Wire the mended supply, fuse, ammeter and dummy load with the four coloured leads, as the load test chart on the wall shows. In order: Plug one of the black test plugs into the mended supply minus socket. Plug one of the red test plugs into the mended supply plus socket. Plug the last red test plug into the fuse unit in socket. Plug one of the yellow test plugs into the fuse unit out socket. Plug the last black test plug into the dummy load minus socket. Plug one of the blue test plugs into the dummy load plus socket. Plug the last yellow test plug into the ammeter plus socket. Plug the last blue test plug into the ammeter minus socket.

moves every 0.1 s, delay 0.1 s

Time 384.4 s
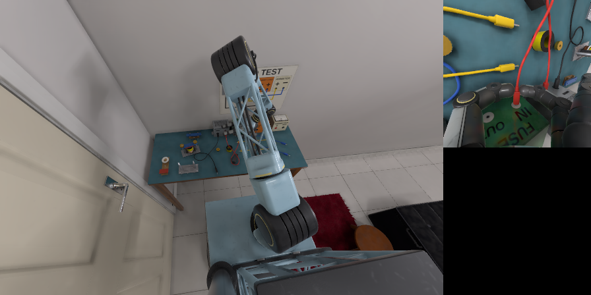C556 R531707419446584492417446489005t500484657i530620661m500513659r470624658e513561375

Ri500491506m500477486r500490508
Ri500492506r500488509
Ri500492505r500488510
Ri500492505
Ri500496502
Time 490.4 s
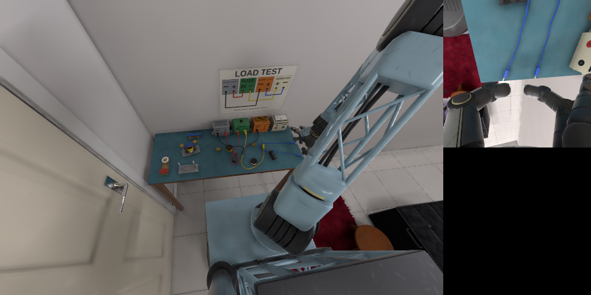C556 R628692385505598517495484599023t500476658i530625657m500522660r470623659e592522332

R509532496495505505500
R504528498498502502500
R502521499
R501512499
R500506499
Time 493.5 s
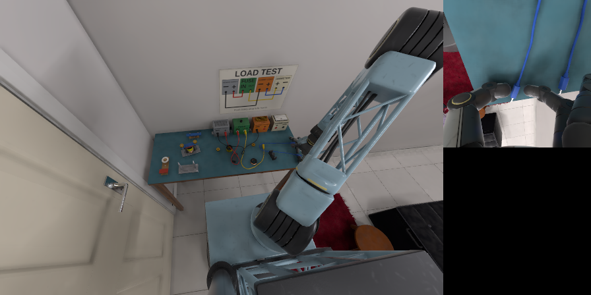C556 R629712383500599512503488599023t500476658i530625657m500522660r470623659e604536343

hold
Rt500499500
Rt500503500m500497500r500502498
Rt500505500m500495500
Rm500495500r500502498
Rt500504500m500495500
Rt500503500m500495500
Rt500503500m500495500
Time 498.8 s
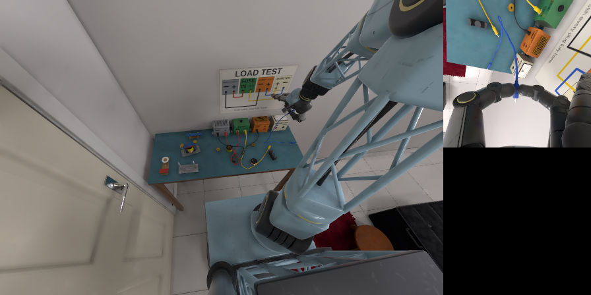C556 R592635410508590543450466580004t500484658i530622659m500511660r470602674e558500295

R471447521508491495500
R474452519507491495500
R498477508504489492500
R524506494501487489500
R544530483498488488500
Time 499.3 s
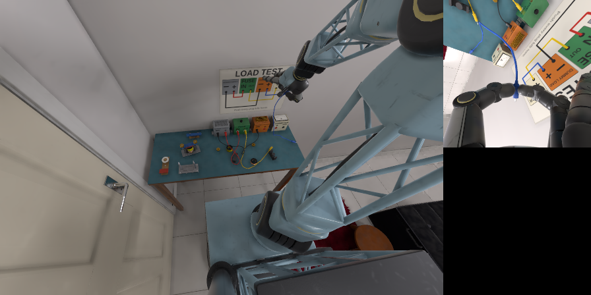C556 R587618416511585552432468566004t500484658i530623659m500511660r470602674e553499286

R548538479497490488500
R548541477496491488500
R548542477496491488500
R550543476496491489500
R550542476496491489500
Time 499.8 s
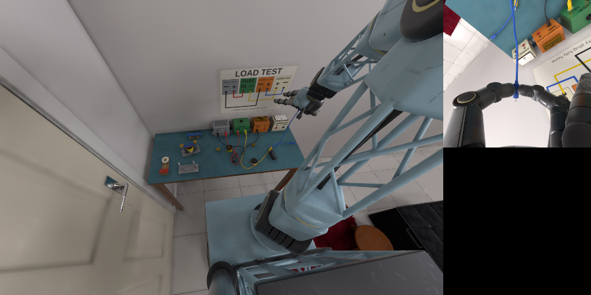C556 R610638405519585549417487554004t500484658i530623659m500511660r470602674e562501295

R549542476495492488500
R548542477495492488500
R548543477496491488500
R545542478496491490500
R524537488494489497500
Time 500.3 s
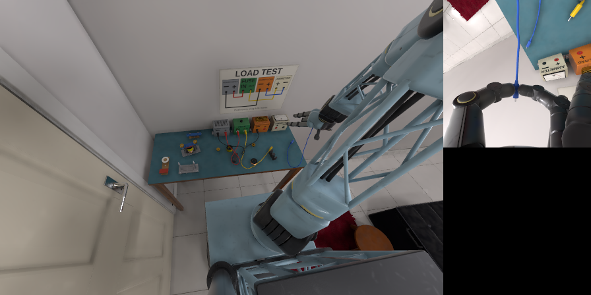C556 R634659394528584546409508540004t500484658i530623659m500511660r470602674e581507305

R499532499492488504500
R481527508490487509500
R464525515488485515500
R453523522487484520500e540521510
R447522524487484522500e541526518
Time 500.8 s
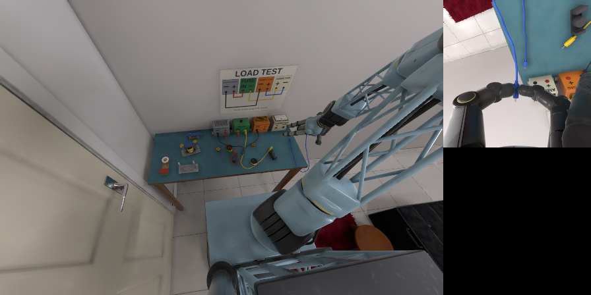C556 R623673398502594534401496517004t500484658i530623659m500511660r470602674e600515310

R444521526487484523500e541532526
R446521525487485522500e540537531
R448521524487485522500
R451521523488486521500
R454521522488487520500e524547543
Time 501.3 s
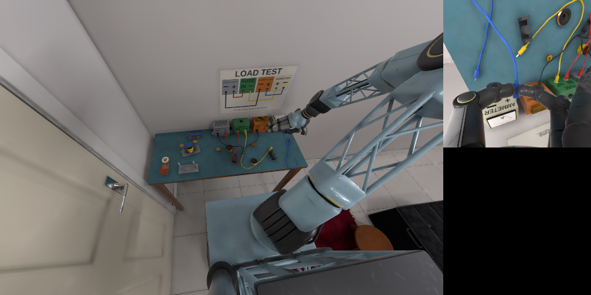C556 R595683409462592507407462496004t500484658i530623659m500511660r470602674e618534327

R462522520491490516500e515542541
R473525517493492511500e511537535
R484526513496496506500e509531526
R492528511498498504500e507527520
R496528510e505523516
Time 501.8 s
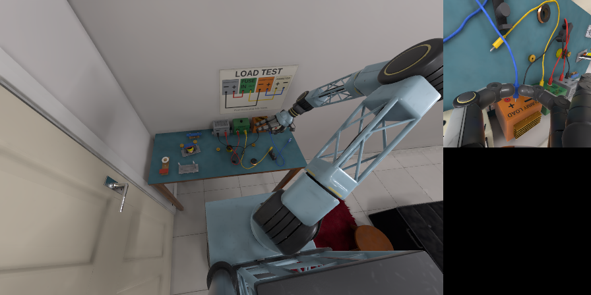C556 R582695417447584492416446490004t500484658i530623659m500511660r470602674e624553344

R498528509
R500524508
R501519506
R501511503
hold
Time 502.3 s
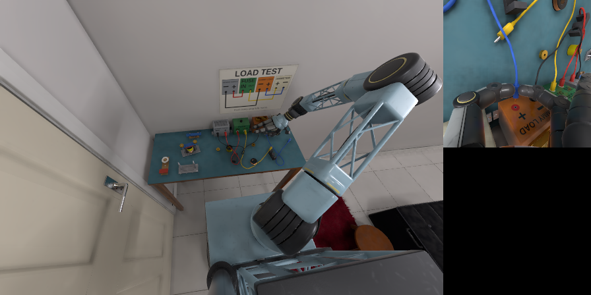C556 R581705421446584491417445490004t500484658i530623659m500511660r470602674e626562350

hold
hold
R501501500
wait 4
R500500500
R500499502500499500500
R500498504
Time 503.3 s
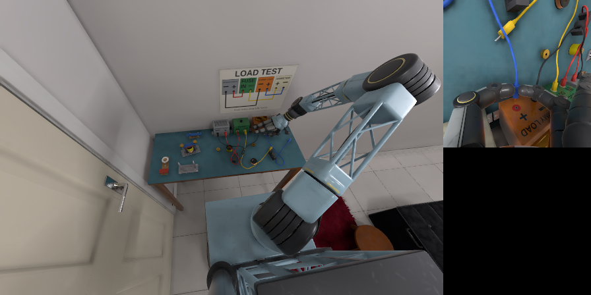C556 R581705421446584492417446490004t500484658i530623659m500511660r470602674e626562350

R500499505500499500500
R500499504
R500500504
R500500504
R500501504r500506496
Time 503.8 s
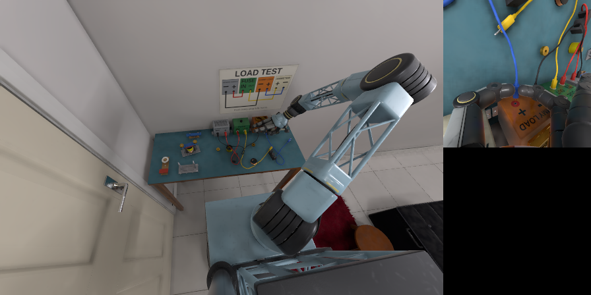C556 R581705424446584491417446489004t500484658i530623659m500511660r470601674e625563352

R500501504500500500500
R500501505
R501501499
hold
R501500499
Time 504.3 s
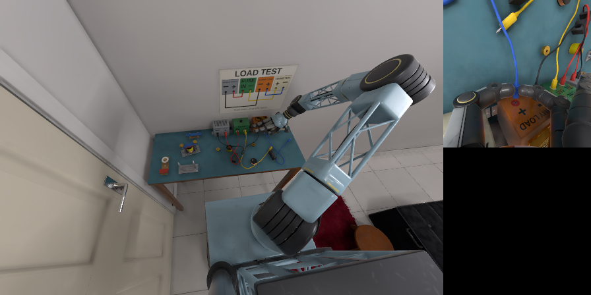C556 R581705424446584491417446487004t500484658i530623659m500511660r470602674e625563351

hold
hold
hold
R500500502
R500500503
hold
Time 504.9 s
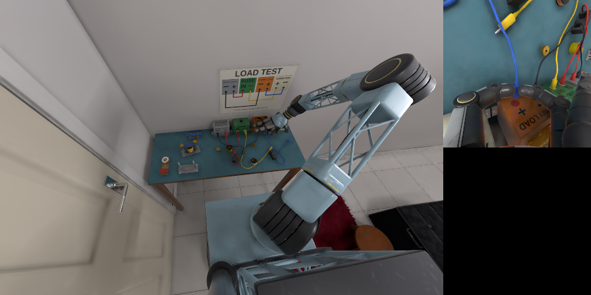C556 R581705424446584491417446488004t500484658i530623659m500511660r470601674e625563352

R500501504
hold
hold
R500500502499502500500
hold
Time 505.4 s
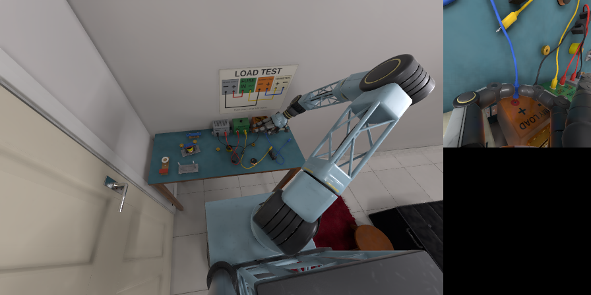C556 R581705424446584491417446486004t500484658i530623659m500511660r470601674e625563352

hold
R501500500
R501500497
hold
hold
R501501499
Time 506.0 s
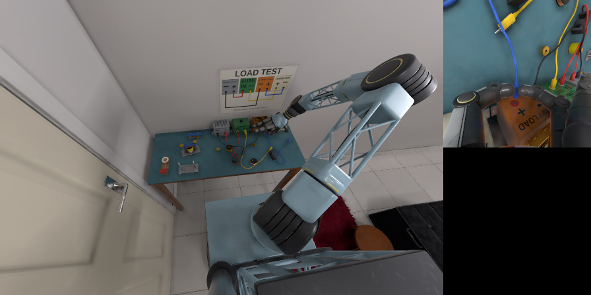C556 R581704423446584492417446488004t500484658i530623659m500511660r470601674e625563351

hold
hold
Ri500505495r500511493
hold
Rr500512492
Rr500513490
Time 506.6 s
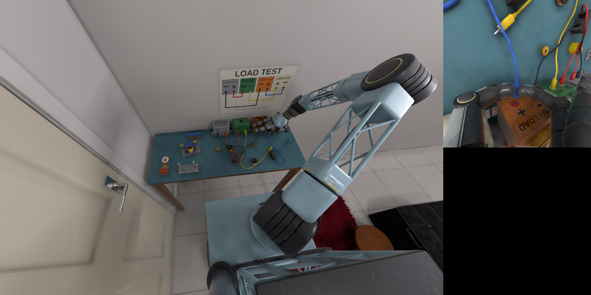C556 R581705423446584491417446489004t500484658i530624658m500511660r470610669e625563351

Ri500504496r500509493
hold
Rr500501499
hold
hold
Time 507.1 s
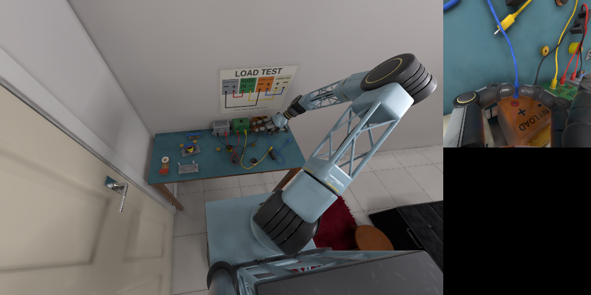C556 R581705423446584491417446489004t500484658i530625657m500511660r470620662e625563351

R501501500
R502500502
R502500503
R501500503
R500501502
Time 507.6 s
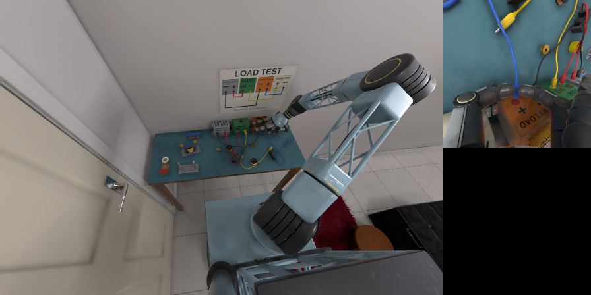C556 R581704424446584491417446489004t500484658i530625657m500511660r470620661e625563352

R500501502
R501501502
R500501503
R500501503
R500501503
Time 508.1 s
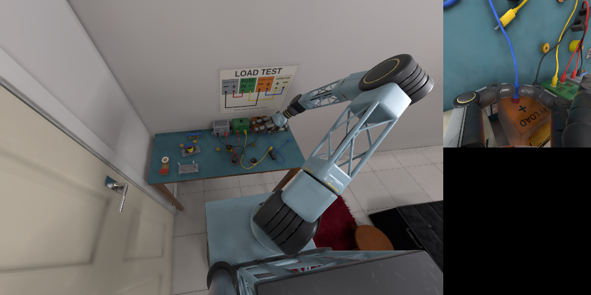C556 R581704426446584491417446489004t500484658i530625657m500511660r470620661e625564352

R500501504
R500501504
R500501504
R501501504
R500501505
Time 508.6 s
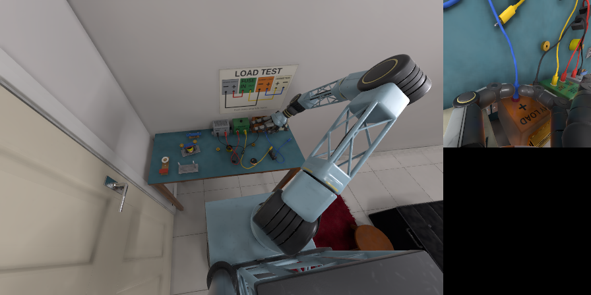C556 R580704427446584491417445489004t500484658i530625656m500511660r470620661e624564353

R501501499
hold
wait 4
R501501501
R501501502
hold
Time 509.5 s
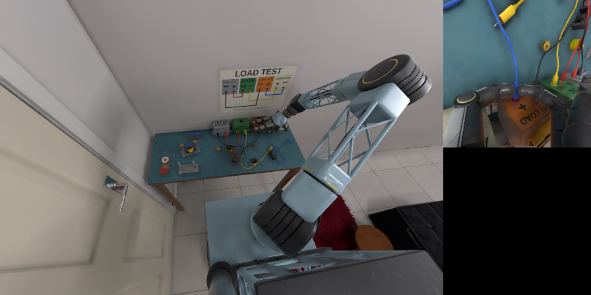C556 R581704426446584491417446489004t500484658i530625656m500511660r470620661e625564353

hold
R501501501t500507496i500502499m500488493r500498501
R501501500t500499500i500501500m500499500r500501500
Rm500501500
R501501499t500499500r500501499
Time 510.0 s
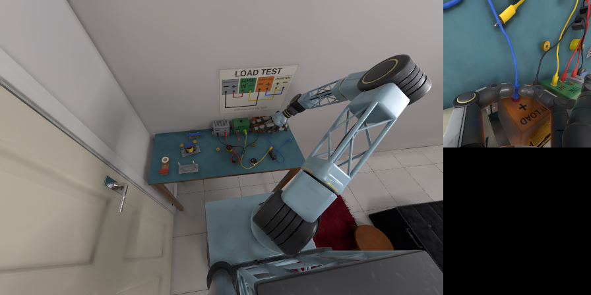C556 R581704426446584491417446489005t500483658i530627655m500512660r470619661e625564353

R500505496t500499500i500499501m500501500
R499508493t500498500m500501500
R499507494t500496500m500504500
Rt500496500
hold
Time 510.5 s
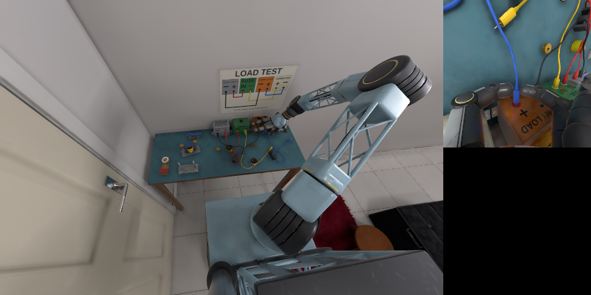C556 R580706425446584491417446489013t500480658i530626656m500516660r470619661e625565353

Rt500501500r500502499
Rr500503497
Rt500505500i500499501m500496500r500504496
Rt500506500m500495500
Rm500495500
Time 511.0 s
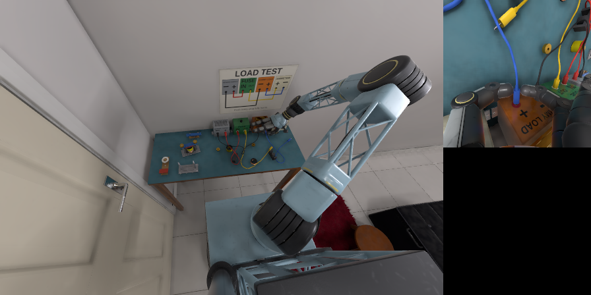C556 R580706425446584491417446489009t500482658i530625657m500515661r470620661e625565353

Rt500502498m500496497r500504496
Rt500507495i500496503m500486491r500501499
Rt500512491i500492506m500478485r500498502
Rt500514491i500493506m500477485r500494505
Rt500514492i500492506m500477486r500493505
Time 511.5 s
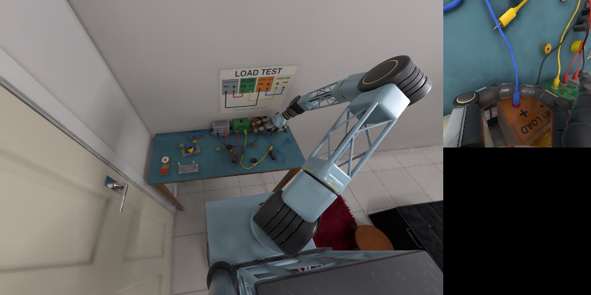C556 R580706425446584491417445489005t500484657i530618662m500513659r470618663e625565353

Ri500492506r500492506
Ri500492506r500492505
Ri500492505r500492506
Ri500492505
hold
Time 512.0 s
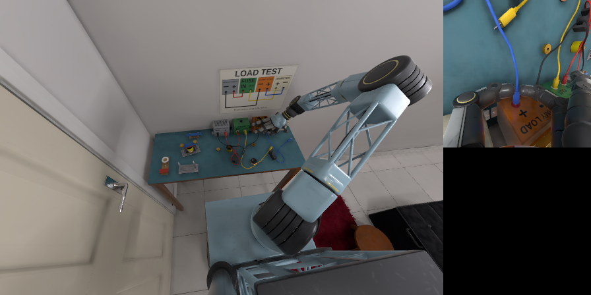C556 R580706425446584491417445488005t500484657i530606671m500513659r470615665e625565352

Ri500493504
Ri500508494r500507494
Ri500514491r500512490
Ri500514491r500511490
Ri500513490r500511490
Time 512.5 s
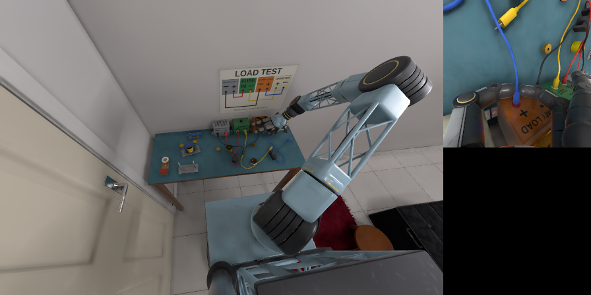C556 R580706425446584491417445488005t500484657i530616665m500513659r470622660e625565352

Ri500509493r500505496
Ri500508493r500501499
hold
Ri500503497r500496504
hold
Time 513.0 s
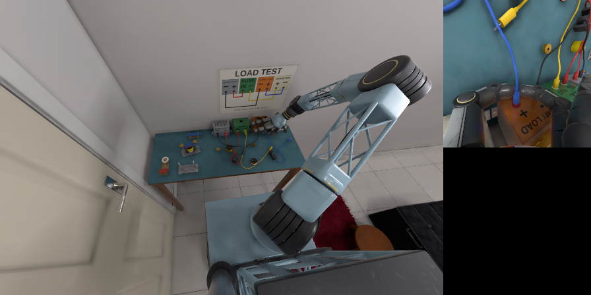C556 R580706425446584491417446489005t500484657i530625657m500513659r470624657e625565353

hold
R501501501
R501501502
R500500503
R500500504
R500500504
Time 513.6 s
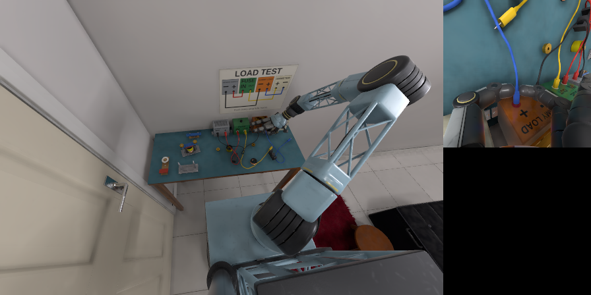C556 R580706425446584491417446489005t500484657i530625657m500513659r470622660e625565353

R500501505
R500500505
R500500506
R500500507
R500500508
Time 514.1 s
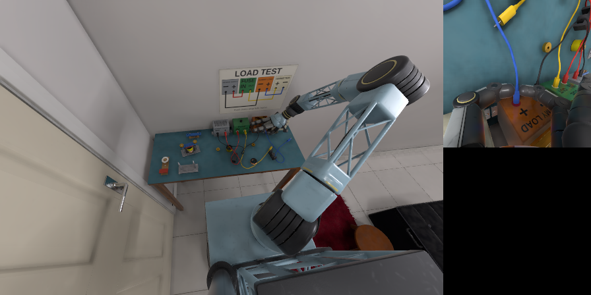C556 R580706426446584492417446489005t500484657i530625657m500513659r470622660e625565354

R500500506
R500500506
R500500505
R501500503
hold
hold
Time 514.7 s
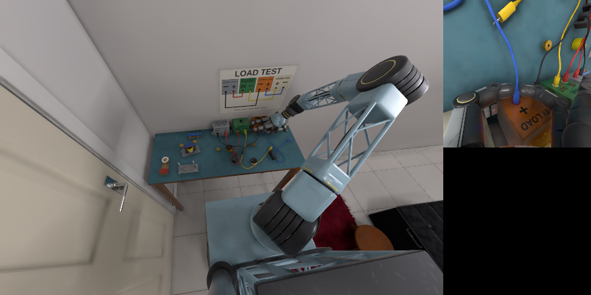C556 R580706427446584492417446489005t500484657i530625657m500513659r470622660e624565354

Rt500507496i500502499m500488493r500501499
Rt500501500i500501500m500499500r500499500
Rt500499500m500500501r500501500
Ri500499501m500500499
Rt500499499m500500499r500499501
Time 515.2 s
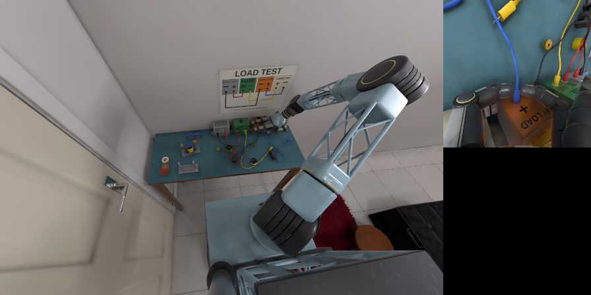C556 R580706427446584492417446489008t500483658i530624658m500514661r470622659e624565353

Rt500499499m500500499r500500501
Rt500495500m500504499
Rt500491500m500509499r500502498
Rm500510500
Rt500496501m500506501r500503497
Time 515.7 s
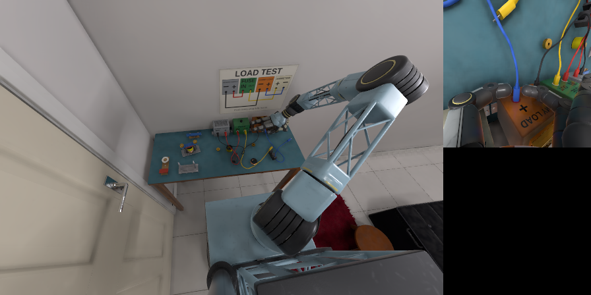C556 R580706427446584492417446489024t500475657i530625657m500522659r470621661e624565354

Rm500502501r500505496
hold
Rm500499500
Rr500501499
R503498499
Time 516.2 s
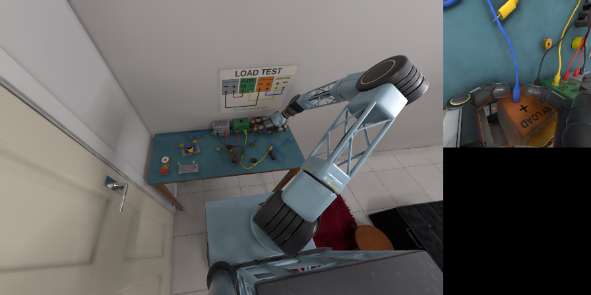C556 R580706427447584492417446489027t500474658i530625657m500524660r470625657e624565354

R506493496
R509485493
R509479491
R507476490500500499500
R505476488501501498500
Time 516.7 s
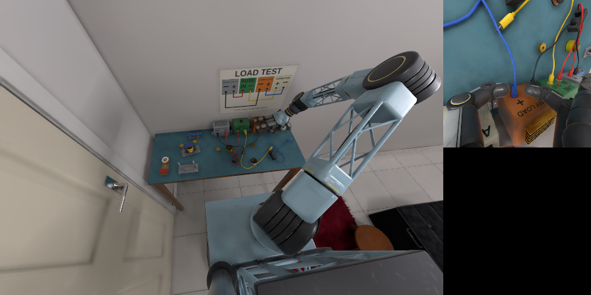C556 R583698424447584492416446489026t500474658i530625657m500524660r470625657e624559349

R505477486505503494500
R504480482510506490500
R501486482514509485500
R500494483517510482500
R500499485517510481500
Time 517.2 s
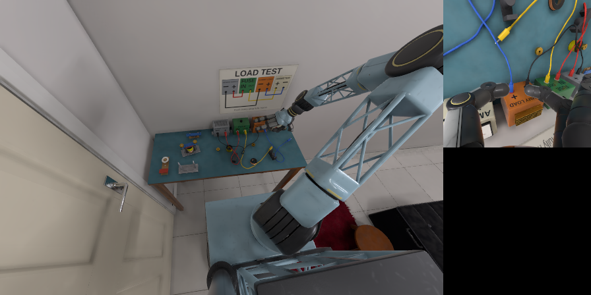C556 R584690417465593513407466491026t500474658i530625657m500524660r470625657e615537335

R501500487515509483500
R501500489513508485500
R501501490512508487500
R501501489511508488500
R502501487506508490500
